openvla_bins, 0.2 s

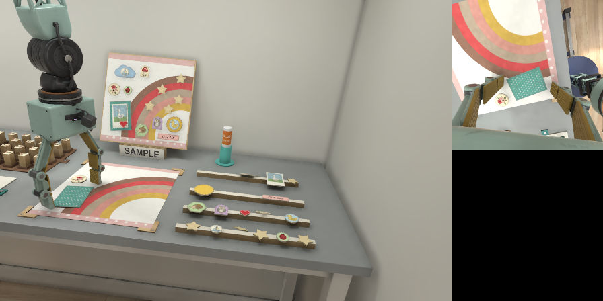R -401 102 796, -8 92 39, -45 32 -84, 132. Camera 464, 8 -92 -39

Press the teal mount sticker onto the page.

128 127 128 128 128 128 136
